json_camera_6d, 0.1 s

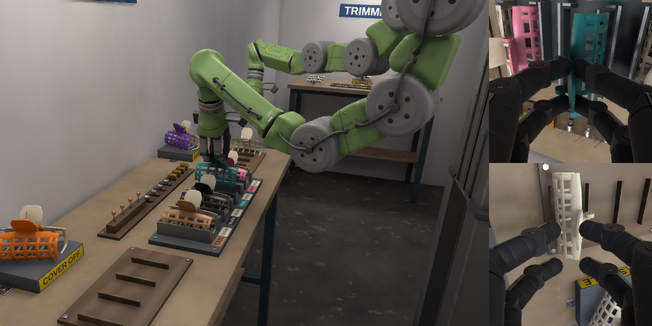R 17 -153 1449, -13 99 2, -23 -1 -97, 14, tips 18 -15 147, 18 15 147, -18 15 147, -18 -15 146. L -72 -16 1043, 5 77 64, -26 63 -74, 0, tips 19 7 146, 18 -6 146, -18 -6 146, -18 7 146. Base. Camera 1333, 4 -94 -35
{"right": {"position": [0.017, -0.153, 1.449], "rotation": [0.964, 0.132, -0.230, -0.230, -0.014, -0.973], "gripper": 0.014, "thumb": [0.018, -0.015, 0.147], "index": [0.018, 0.015, 0.147], "middle": [-0.018, 0.015, 0.147], "ring": [-0.018, -0.015, 0.146]}, "left": {"position": [-0.072, -0.016, 1.043], "rotation": [0.966, 0.130, -0.225, -0.256, 0.626, -0.736], "gripper": 0.000, "thumb": [0.019, 0.007, 0.146], "index": [0.018, -0.006, 0.146], "middle": [-0.018, -0.006, 0.146], "ring": [-0.018, 0.007, 0.146]}, "base": [0.000, 0.000, 0.000]}

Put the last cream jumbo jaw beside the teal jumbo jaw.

{"right": {"position": [0.017, -0.153, 1.446], "rotation": [0.964, 0.132, -0.230, -0.230, -0.015, -0.973], "gripper": 0.015, "thumb": [0.018, -0.015, 0.147], "index": [0.018, 0.016, 0.147], "middle": [-0.018, 0.016, 0.147], "ring": [-0.018, -0.016, 0.147]}, "left": {"position": [-0.072, -0.016, 1.041], "rotation": [0.966, 0.130, -0.225, -0.256, 0.627, -0.736], "gripper": 0.000, "thumb": [0.019, -0.008, 0.138], "index": [0.018, 0.017, 0.133], "middle": [-0.018, 0.018, 0.133], "ring": [-0.018, -0.016, 0.133]}, "base": [0.000, 0.000, 0.000]}
